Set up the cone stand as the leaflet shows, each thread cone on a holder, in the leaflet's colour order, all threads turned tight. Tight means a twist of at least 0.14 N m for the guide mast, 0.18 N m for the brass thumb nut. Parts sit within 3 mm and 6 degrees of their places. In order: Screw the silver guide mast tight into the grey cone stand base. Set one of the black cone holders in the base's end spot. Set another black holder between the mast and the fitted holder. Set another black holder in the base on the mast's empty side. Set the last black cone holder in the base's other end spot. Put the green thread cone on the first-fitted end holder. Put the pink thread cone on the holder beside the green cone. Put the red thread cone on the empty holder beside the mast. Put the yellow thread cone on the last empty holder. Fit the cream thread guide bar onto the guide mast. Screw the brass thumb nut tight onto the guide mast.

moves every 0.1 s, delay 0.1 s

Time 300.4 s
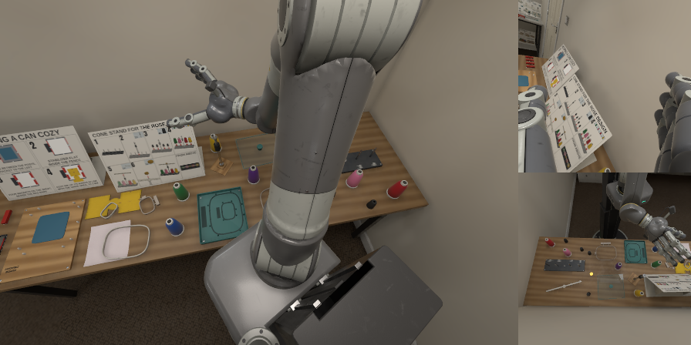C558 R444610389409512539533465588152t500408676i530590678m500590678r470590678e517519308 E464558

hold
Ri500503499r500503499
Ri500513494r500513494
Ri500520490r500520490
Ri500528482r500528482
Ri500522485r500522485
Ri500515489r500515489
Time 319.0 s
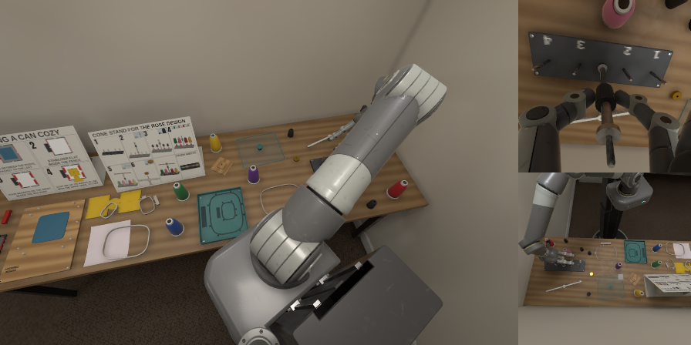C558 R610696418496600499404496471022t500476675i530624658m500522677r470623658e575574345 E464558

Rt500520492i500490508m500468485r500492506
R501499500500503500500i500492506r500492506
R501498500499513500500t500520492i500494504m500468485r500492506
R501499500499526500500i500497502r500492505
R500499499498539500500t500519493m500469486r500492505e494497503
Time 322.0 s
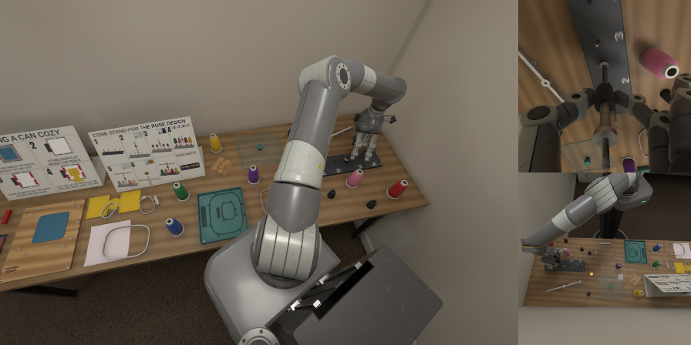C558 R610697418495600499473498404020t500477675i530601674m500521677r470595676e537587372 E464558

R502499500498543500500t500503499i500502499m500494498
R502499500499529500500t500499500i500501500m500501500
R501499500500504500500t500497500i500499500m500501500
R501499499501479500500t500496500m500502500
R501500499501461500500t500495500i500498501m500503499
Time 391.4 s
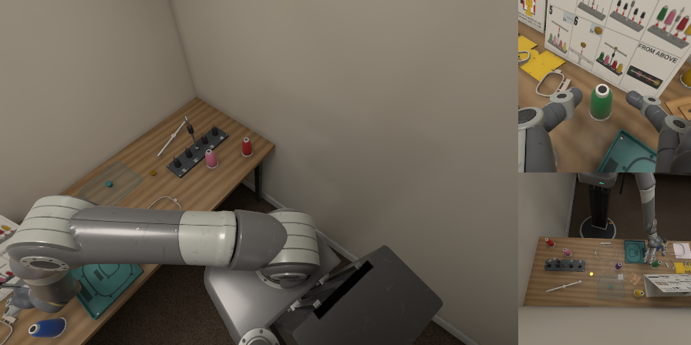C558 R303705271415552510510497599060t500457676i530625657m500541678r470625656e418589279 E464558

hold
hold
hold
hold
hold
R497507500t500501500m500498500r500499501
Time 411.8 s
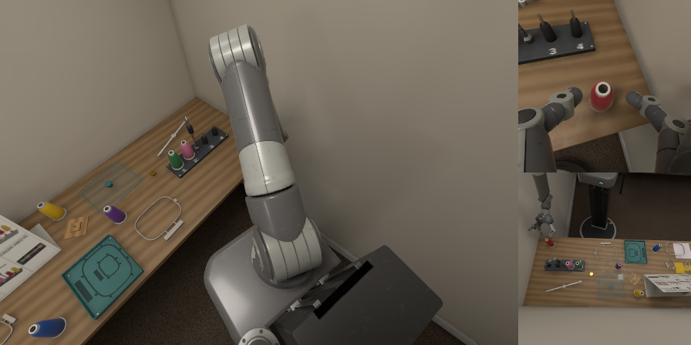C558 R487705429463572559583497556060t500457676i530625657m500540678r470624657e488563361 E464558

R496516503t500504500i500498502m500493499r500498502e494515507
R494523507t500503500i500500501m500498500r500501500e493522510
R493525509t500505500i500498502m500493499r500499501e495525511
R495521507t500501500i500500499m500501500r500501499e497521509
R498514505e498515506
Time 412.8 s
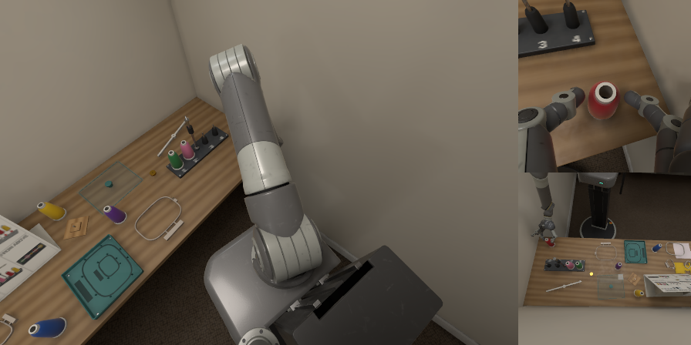C558 R484718433463572559583497556054t500461676i530622660m500537678r470622659e485576367 E464558

Rt500505500
Rm500495500
Rt500505500m500494500r500503497
Rt500505500m500495500
Rt500505500m500495500
Rt500502500m500495499
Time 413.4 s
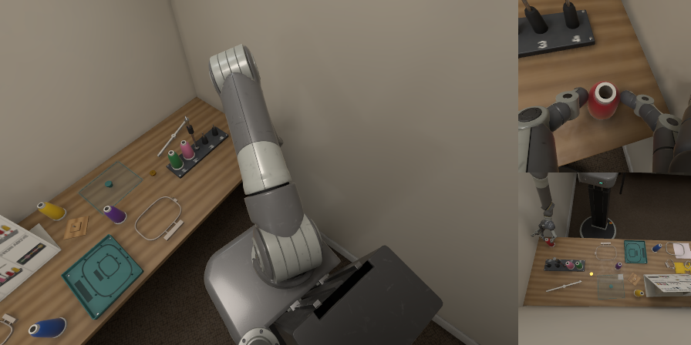C558 R484718433463572559583497556042t500466676i530621661m500531679r470621660e485576367 E464558

Rt500507498i500501499m500487496r500501499
Rt500512496i500497503m500480493r500497503
Rt500513496i500493505m500479493r500493505
R500498500t500514496i500492506m500478493r500492506
R500489500i500492506r500492506
R500479499500499500500i500492505r500492505
R497470495500497500500i500493504r500493504
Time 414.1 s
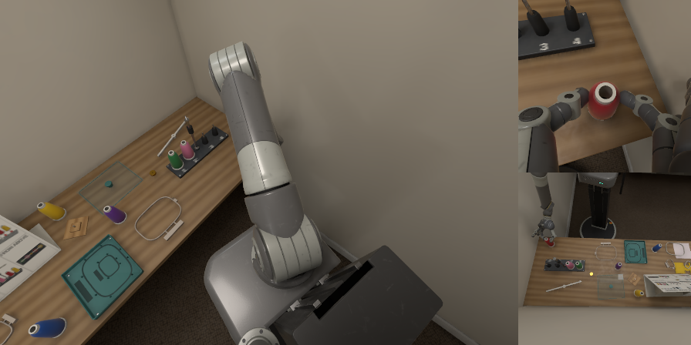C558 R484712433462572558582497557039t500467676i530608670m500530678r470608670e486572365 E464558

R493465488500494500500i500497502r500496502e501469483
R486467478500489500500i500494503r500494503e499470482
R481473469500485500500r500493504e501474484
R478477466500483500500i500496502e501477484
R477478465500481500500i500496502r500495503e502479484
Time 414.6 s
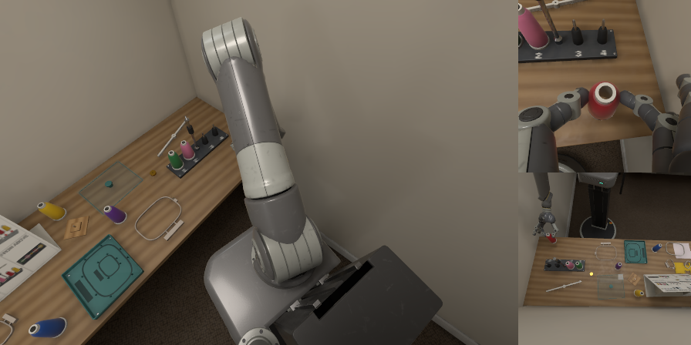C558 R475697420451572549568496573039t500467676i530601674m500530678r470600674e486556356 E464558

R477477464499481501500i500496502e502479483
R477477463499481501500
R476477463500481500500
R476477464500481500500i500497501r500500499
R476478464499481500500
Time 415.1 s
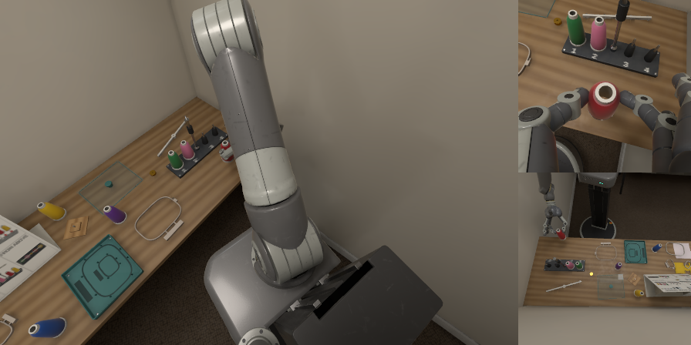C558 R462684399437572529538496592039t500467676i530597676m500530678r470597676e486544345 E464558

R476478464499481501500e497483479
R477478466499482501500i500499500r500498501
R479480468499483500500
R484484475499486500500
R489489484500491500500
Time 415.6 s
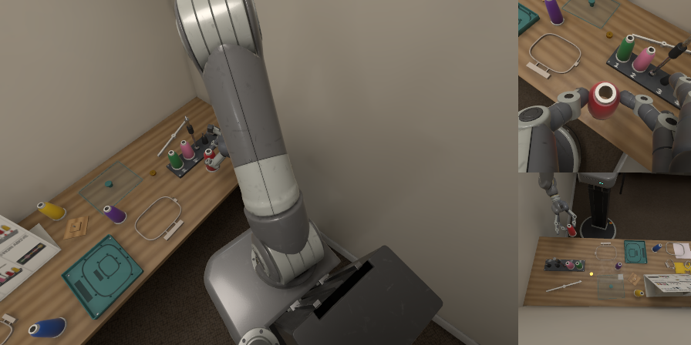C558 R450673381431572508508496600039t500467676i530594676m500530678r470595676e486535333 E464558

R494495493500495501500
hold
hold
R500499500
B501500499
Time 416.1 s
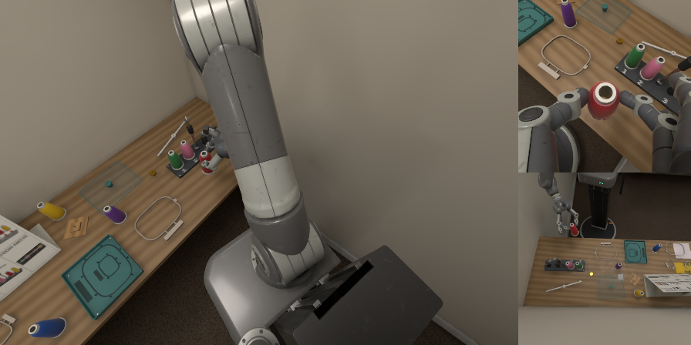C558 R449672379430572505503496600039t500467676i530594676m500530678r470595676e486534332 E464558

B507500497
B517500491
B529500485
B540499480
R500501502 B549499475
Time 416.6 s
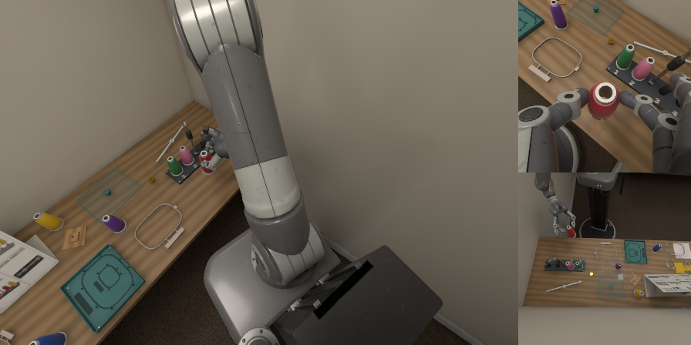C558 R449672379430572505504496600039t500467676i530594676m500530678r470595676e487534330 E464558

B556499473
B560498470
B562498468
B561498471
B558499473
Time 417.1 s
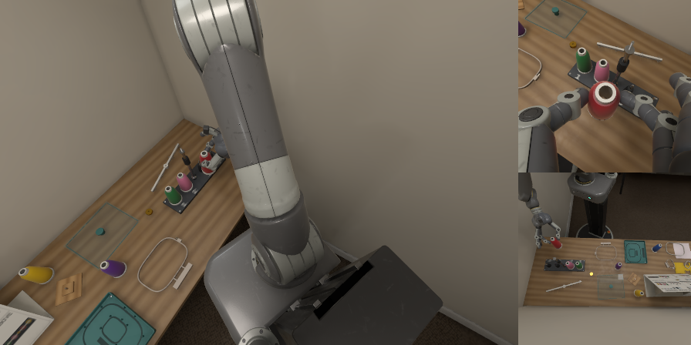C558 R449672379430572505503496600039t500467676i530594676m500530678r470595676e486534332 E464558

R501499499 B551499475
B543499478
R502498499500500500500 B533499483
R501498498 B521500490
R500499498 B509500497
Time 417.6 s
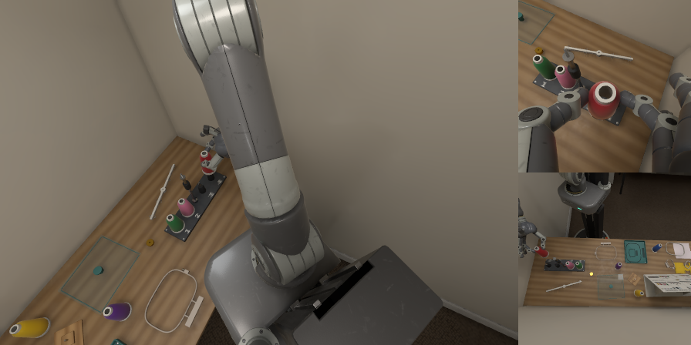C558 R449672379431572504503497600039t500467676i530594676m500530678r470595676e487534331 E464558

hold
hold
hold
hold
hold
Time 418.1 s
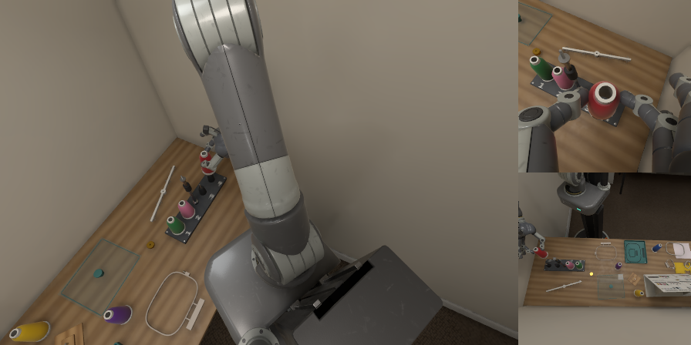C558 R449672379431572505503497600039t500467676i530594676m500530678r470595676e486534332 E464558

hold
R495505498500497500500
R488511496500492500500
R480518494500488500500
R475523492500485500500
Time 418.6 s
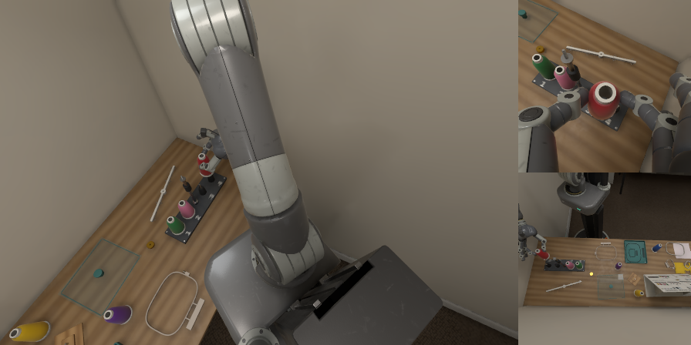C558 R444677377430572497492497600039t500467676i530594676m500530678r470595676e482539336 E464558

R476526491500485500500
R480527493500487500500
R488525495500492500500
R495520498500497500500
R500510500
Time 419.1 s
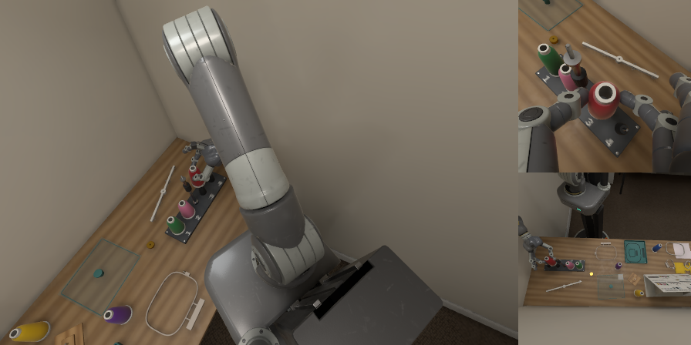C558 R435692373433572483472497596039t500467676i530594676m500530678r470595676e474551346 E464558

R501502500
hold
hold
hold
hold
R499507500
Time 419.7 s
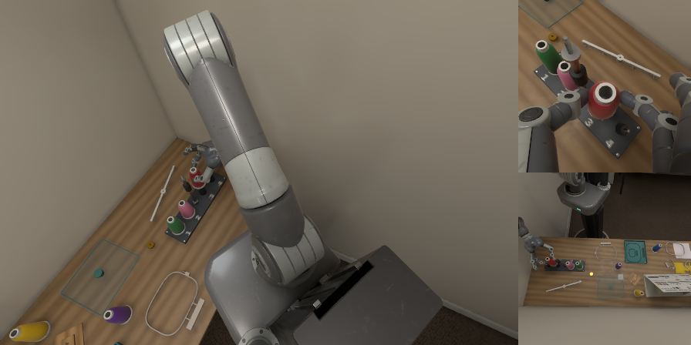C558 R435692374433572483473497596039t500467676i530594676m500530678r470595676e474551346 E464558

R498515501499500500500
R498523501e492520512
R499528500
R500530499
R501529500
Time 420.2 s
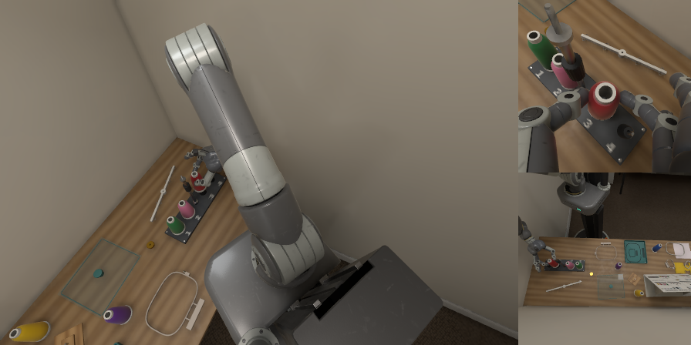C558 R434705374433572482472498596039t500467676i530594676m500530678r470595676e471562353 E464558

R501523501
R501516500
R500510500
R500506499t500510497m500484495
R500503500t500504499m500494499
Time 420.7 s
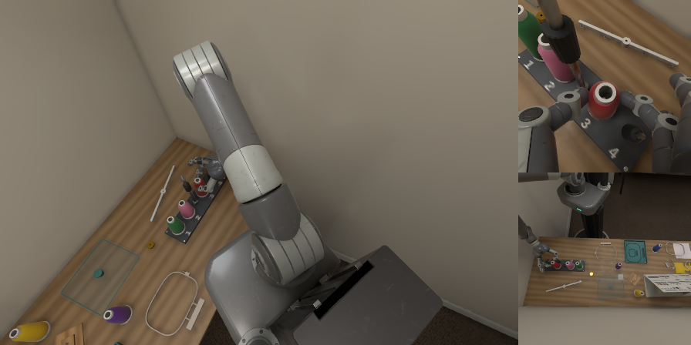C558 R434713374432572482473498596039t500467676i530594676m500530678r470595676e470570357 E464558

Rt500499500m500501500
R501500500t500498500m500502500
Rt500497500m500503500
Rt500496500m500504500
R500500500t500493500i500514493m500506500r500514492
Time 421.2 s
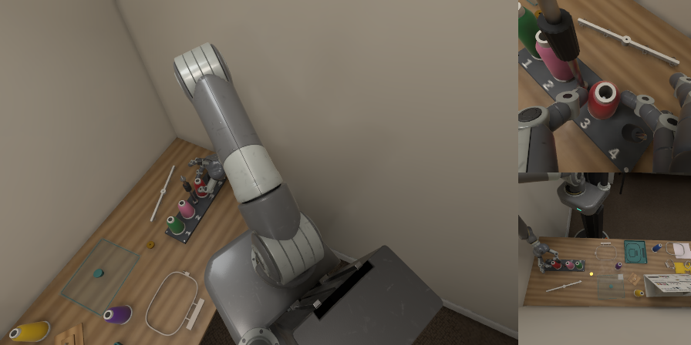C558 R434714374433572483473498596046t500464676i530594676m500533678r470595676e470570357 E464558

Rt500495500i500517491r500517491
Rt500497500i500521488r500520487
Ri500517488r500516489
Ri500513490r500513490
R500500499i500508493r500509493
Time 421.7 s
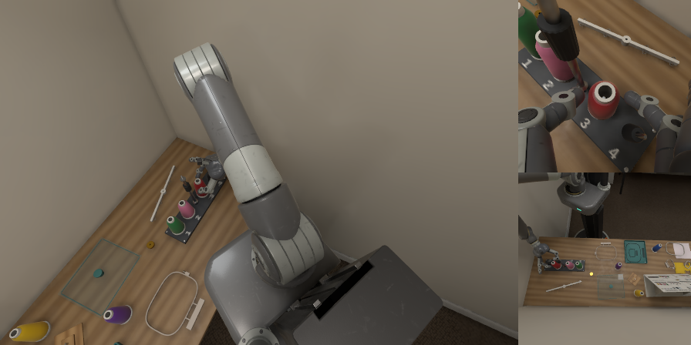C558 R434714374433572483473498596055t500460676i530620661m500538678r470619661e470570357 E464558

R499500499r500505496
hold
Ri500501499r500501499
hold
hold
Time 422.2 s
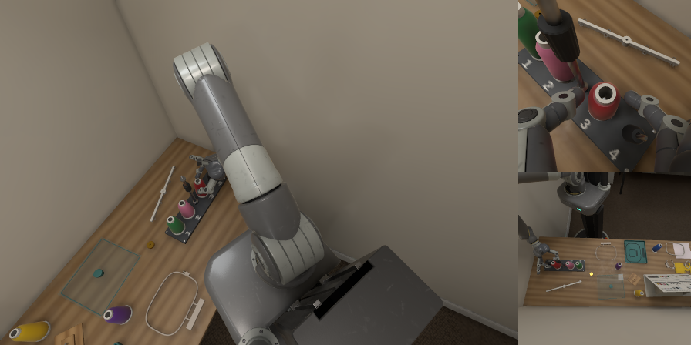C558 R434714374433572483473498596055t500460676i530624657m500538678r470624657e470570357 E464558

E507500
E529500
E560499
E593499
E619498
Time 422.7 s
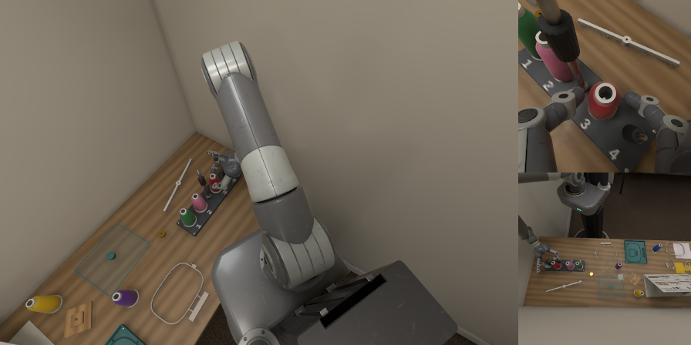C558 R465714384430572497494498600055t500460676i530624657m500538678r470624657e497570361 E476558

E636498
E639498
E630498
E608499
E577499
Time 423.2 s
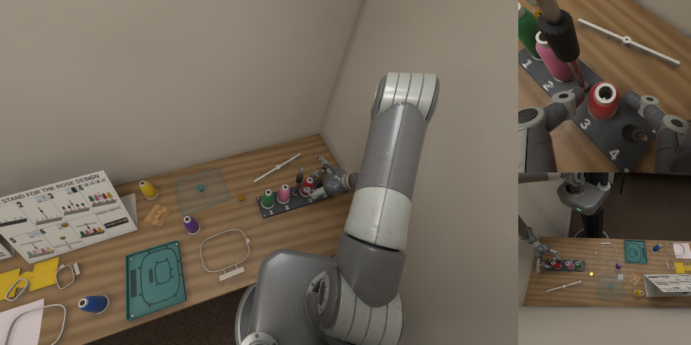C557 R579714365448572546565498576055t500460676i530624657m500538678r470624657e585570326 E520557

hold
hold
hold
hold
hold
hold
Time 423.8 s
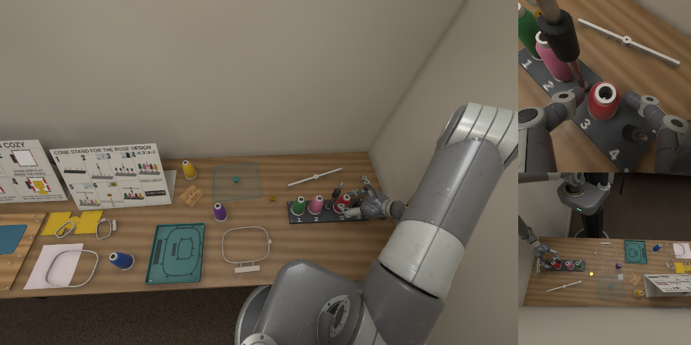C557 R592714356453572551572498569055t500460676i530624657m500538678r470624657e594571317 E526557

hold
R500490500t500497500m500502500
R500478500
R500465499m500502500e486471490
R500456498e482464485
R500452492e483460478
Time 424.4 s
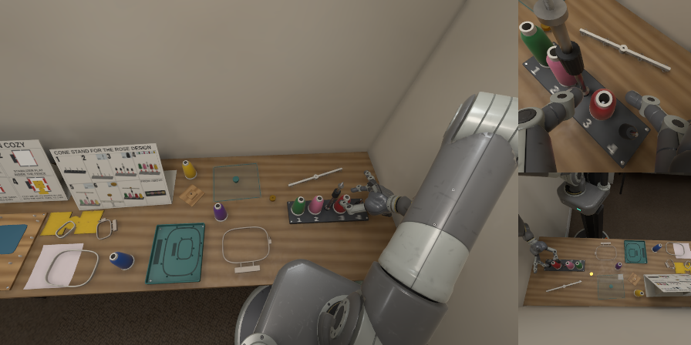C557 R592700356454572552572497569059t500458676i530624657m500540678r470624657e589558312 E526557

R500454484e485462475
R501464473
R499476467
R495485476
R490489492
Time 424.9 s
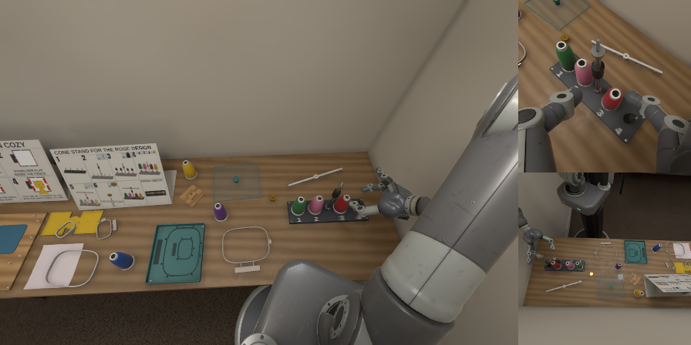C557 R590682343454572552573497569060t500457676i530624657m500540678r470624657e583542300 E526557

R482491511500500500500
R475492526
R470492534
R466491537
R462491537500501500500
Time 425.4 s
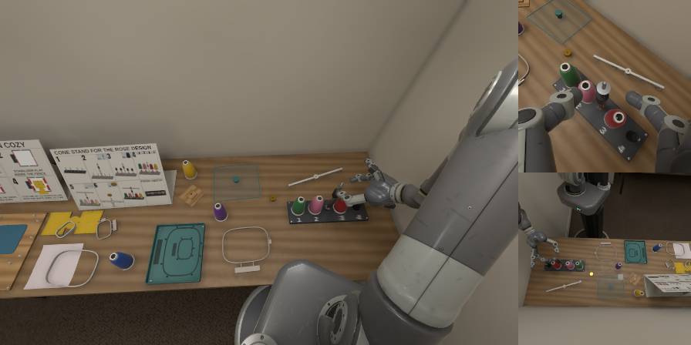C557 R575677359454572552573497569060t500457676i530624657m500540678r470624657e573538299 E526557

R460491535e474495503
R459492531e475496503
R458492530e477496501
R457492528e478496500
R455492526500501500500e478496500
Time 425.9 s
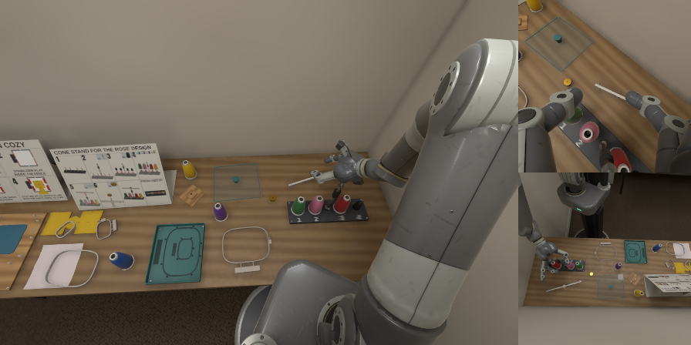C557 R551672376454572552573498568060t500457676i530624657m500540678r470624657e560535300 E526557

R454492523
R452492521501501500500
R451492519
R451492517
R450493515e477499499
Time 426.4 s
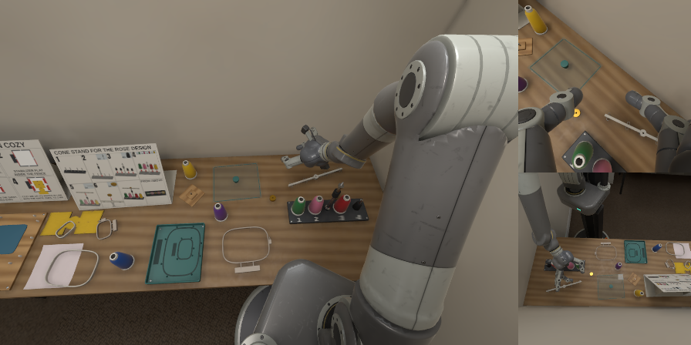C557 R526668386455572553574498567060t500457676i530624657m500540678r470624657e549534300 E526557

R450493513e476499499
R449493510
R449492509501501500500
R449493507
R448493504e477501497
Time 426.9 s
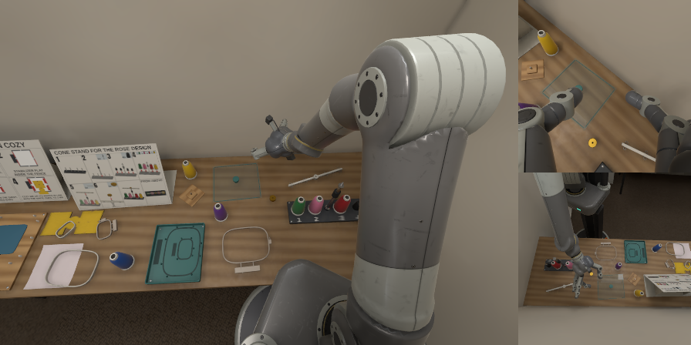C557 R495664393455572553575497566060t500457676i530624657m500540678r470624657e537534299 E526557

R447493502e475501496
R448493501500501500500e475502495
R448494498e475503495
R448495497e473504495
R448498496
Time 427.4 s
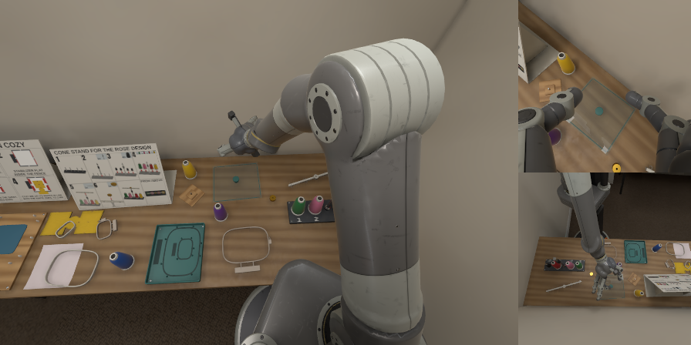C557 R465661392456572554575497566060t500457676i530624657m500540678r470624657e523536297 E526557

R448502496
R448506496
R449512496
R452519498501501500500
R455525500
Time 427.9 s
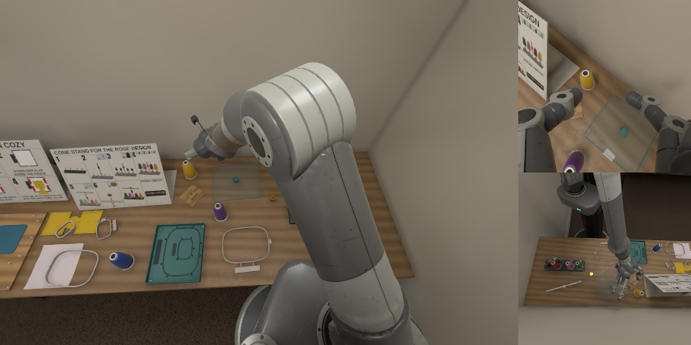C557 R439667390456572554576497565060t500457676i530624657m500540678r470624657e504544297 E526557

R460532503e456532499
R467538506e459537502
R474543510
R480546513
R486546514
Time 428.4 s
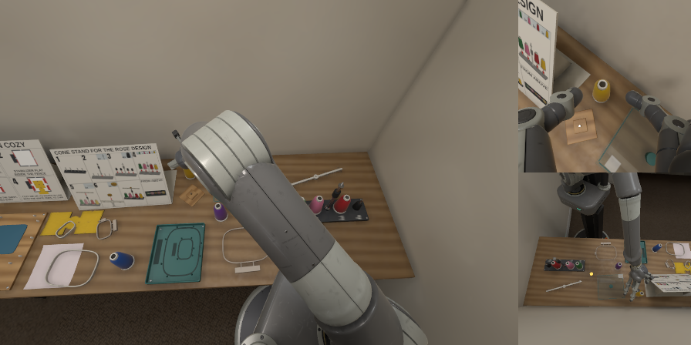C557 R421689394456572554576497565060t500457676i530624657m500540678r470624657e485565301 E526557

R490543514
R493533512
R496522508
R500510504
hold
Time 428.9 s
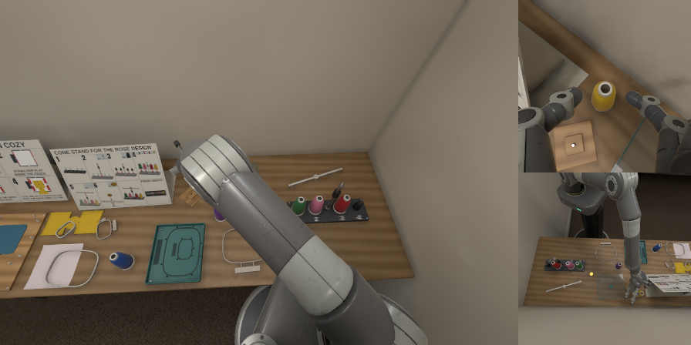C557 R417705400456572554576497565060t500457676i530624657m500540678r470624657e480581306 E526557

hold
R500500500
R500502501t500502500m500498500
R498508503t500503500i500499501m500494499r500499501e495509498
R496515505t500502500i500501500m500498500r500501500e494516500
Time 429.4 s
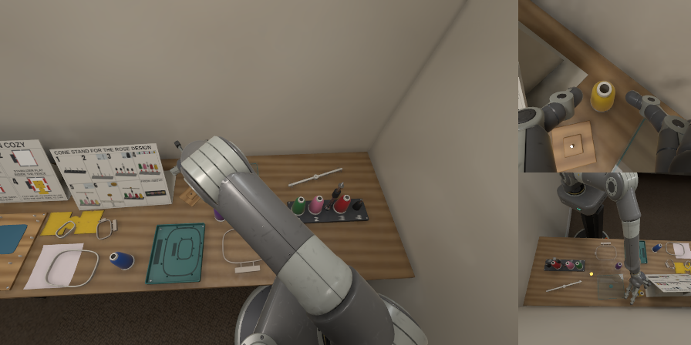C557 R416707400456572554576497565055t500459676i530624657m500537678r470624657e479582306 E526557

R494522506500500499500t500505500i500498502m500492499r500498502e496523506
R495525509t500501500i500500499m500501500r500500499e497527507
R495521507m500502500e498524506
R496514504i500504497r500503497e499517505
R498507502i500503497e499509502
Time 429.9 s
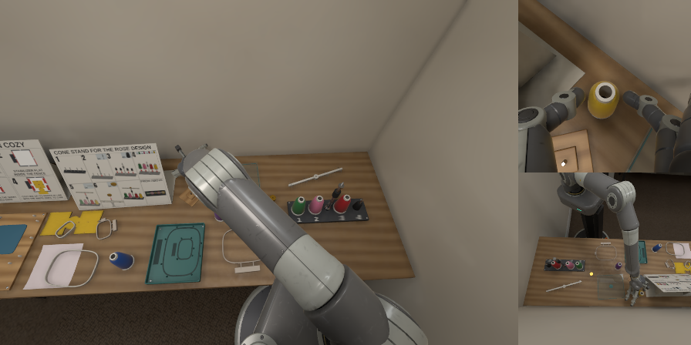C557 R414718404457572554576496565054t500460676i530622659m500537678r470621661e478595310 E526557

Ri500505496e498504499
Ri500502498
Rr500504496
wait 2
Rt500505500m500496500r500503497
hold
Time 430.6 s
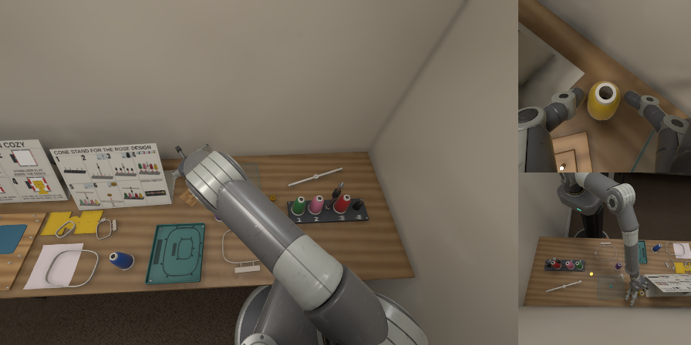C557 R414718404457572554576496565054t500461676i530625657m500537678r470622660e478595309 E526557

Rm500496500r500503497
Rt500505500m500496500
Rt500505500m500496500
Rm500496500
Rt500500501m500500501
Rt500504499i500498502m500492498r500502498
Rt500510497i500493506m500484495r500499501
Rt500514495m500479493r500495504
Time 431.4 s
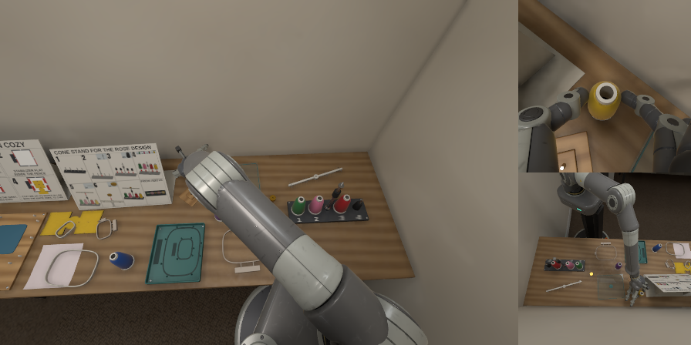C557 R414718404457572554576496565041t500467676i530623658m500531678r470620661e478595309 E526557

R500494500t500513496i500492506r500493506
R500484500t500514496i500492506m500480494r500492506
R503474500500501500500i500492506r500493505
R510469500500502500500i500492505r500495503
R522471503500504500500i500492505r500498501
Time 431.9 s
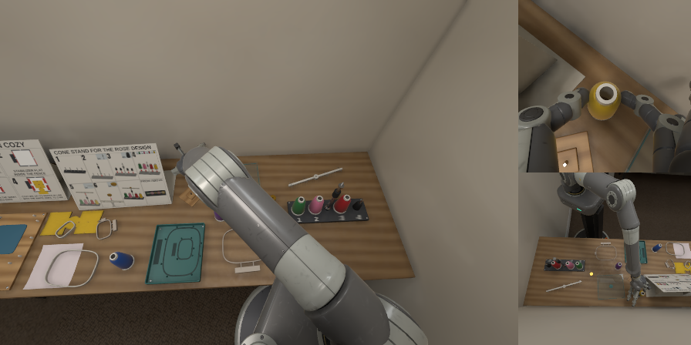C557 R415710404457572555576496564039t500468675i530612667m500530677r470608670e480586308 E526557

R537479504500508500500i500492505
R547486504500510500500i500492505
R550487504500510500500i500492505
R552488504500511500500e503481492
R552488502500511500500e501483491
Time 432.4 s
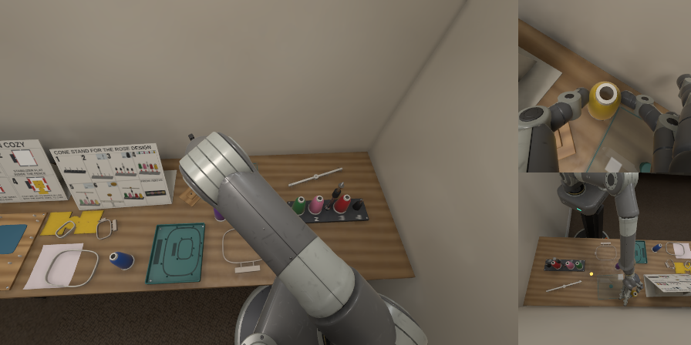C557 R441700406468572562587497549039t500468675i530600675m500530677r470603673e482574304 E526557

R550488500500510499500e502484491
R550488500500510499500e504485493
R551488499500511500500e505485494
R552488498500511500500e505486494
R551488496500511499500e505487494
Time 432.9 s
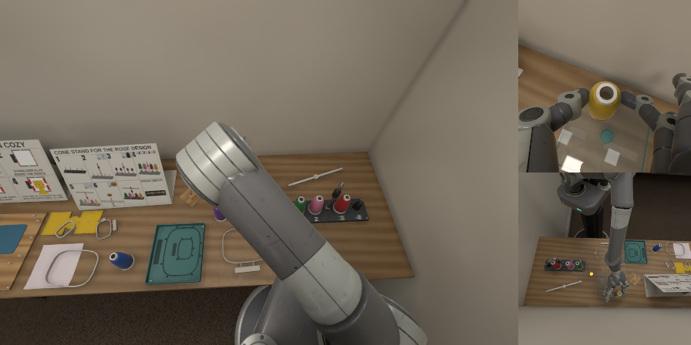C557 R467694406479572567594497533039t500468675i530598675m500530677r470603673e485565300 E526557

R550488495500511499500e506486495
R550488494500511500500e506487495
R550488494500511500500e507488495
R550488492500511499500e508488496
R550488491499511499500e508488496
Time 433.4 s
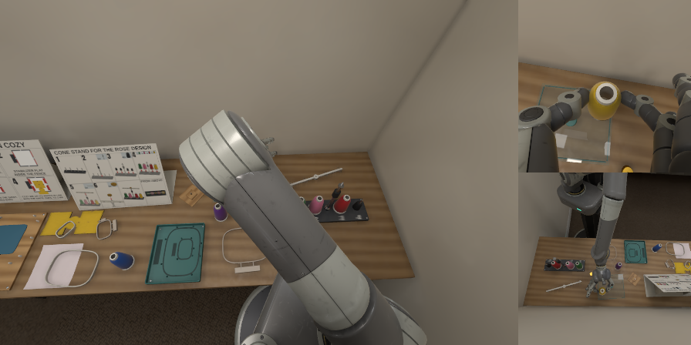C557 R498687402495572570599496511039t500468675i530598675m500530677r470603673e489557298 E526557

R550488490499511500500
R550488489500511500500
R550487488500512499500
R548487487500512499500e507490496
R547488486500511500500e508490496
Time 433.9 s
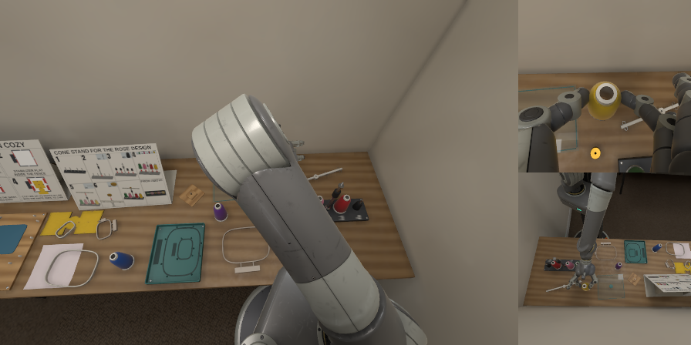C557 R526680396510572569599496489039t500468675i530598675m500530677r470603673e495550296 E526557

R548488485500511500500
R549488484500511499500
R548487483500512499500
R546487482500512500500e509490496
R546486482500512500500e510491496
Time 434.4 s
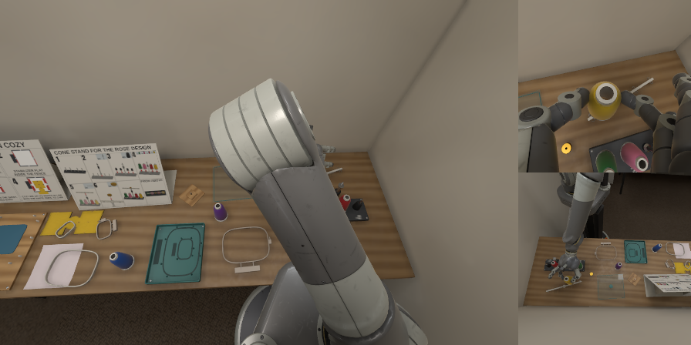C557 R551673388524572565595496470039t500468675i530598675m500530677r470603673e502543294 E526557

R546487480500512499500e511491497
R546487479500512500500e511491497
R546487479500512500500e511492496
R545487478499512499500e511492496
R544489476499513499500e510494498
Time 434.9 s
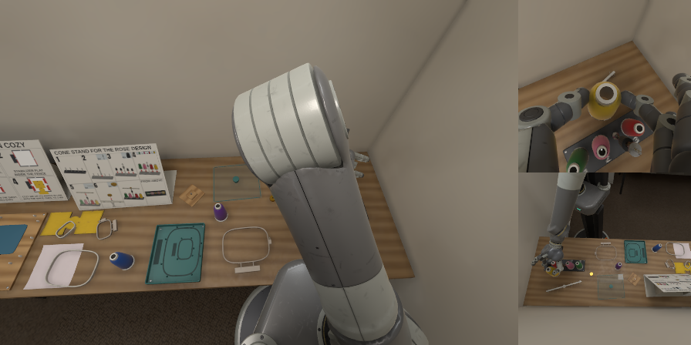C557 R577666376537572559586497449039t500468675i530598675m500530677r470603673e509538292 E526557

R544492475500513500500e509496501
R544500475500513500500
R542511475500513499500
R536524478500511499500
R527536483500508500500
